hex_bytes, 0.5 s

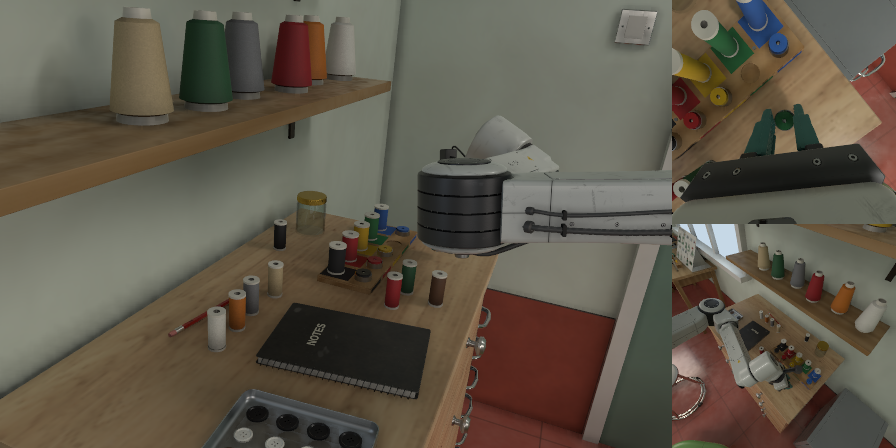R 224 389 958, -25 91 34, 80 -1 61, 28. Base. Camera 1281, 3 36 93, 100 -7 0

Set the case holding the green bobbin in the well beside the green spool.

B0D6359A2800800800BD3800800800
